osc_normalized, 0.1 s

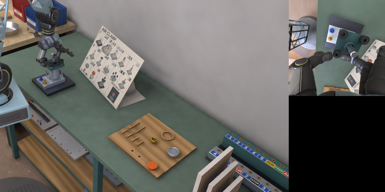R 402 277 165, 0 0 -100, 93 38 -1, 22, tips 0 -24 158, 30 124 157, 0 21 160, -30 124 157. Camera -98 -1224 1187, 48 63 -61, 84 -54 10

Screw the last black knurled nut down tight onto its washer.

[0.003, -0.004, 0.004, -0.003, -0.003, -0.021, 0.76, 0.000, 0.016, 0.000, 0.000, 0.000, 0.000, 0.000, -0.019, 0.000, 0.000, 0.000, 0.000]
